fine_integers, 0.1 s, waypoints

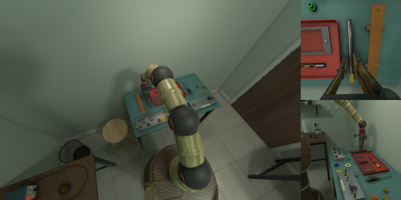R 728 119 791, 0 -1 -100, -23 97 -1, 15. Base. Camera 54 183 1745, 54 -8 -84, -15 -99 0
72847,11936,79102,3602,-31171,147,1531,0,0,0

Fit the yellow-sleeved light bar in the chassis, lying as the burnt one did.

64782,10787,84222,-3504,-31183,169,1124,81,-36,0
